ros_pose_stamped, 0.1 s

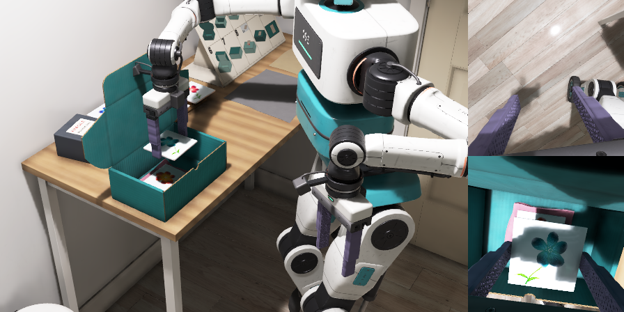R 463 -104 122, -1 0 -100, -71 -70 1, 99. L 209 440 173, 0 0 -100, 26 -97 0, 78. Base. Camera 615 1375 1106, -17 -80 -57, -98 21 0
right_pose: {position: {x: 0.4634, y: -0.1042, z: 0.1225}, orientation: {x: 0.923, y: -0.384, z: -0.004, w: 0.002}}
right_gripper: {position: 0.0994}
left_pose: {position: {x: 0.2088, y: 0.4397, z: 0.1735}, orientation: {x: 0.991, y: 0.131, z: -0.001, w: 0.000}}
left_gripper: {position: 0.0783}
base: {forward: 0.0000, left: 0.0000, turn_left: 0.000}

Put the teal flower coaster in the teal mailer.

right_pose: {position: {x: 0.4722, y: -0.0963, z: 0.0989}, orientation: {x: 0.923, y: -0.384, z: -0.001, w: 0.000}}
right_gripper: {position: 0.0884}
left_pose: {position: {x: 0.2087, y: 0.4396, z: 0.1736}, orientation: {x: 0.991, y: 0.131, z: -0.001, w: 0.000}}
base: {forward: 0.0001, left: 0.0000, turn_left: 0.000}
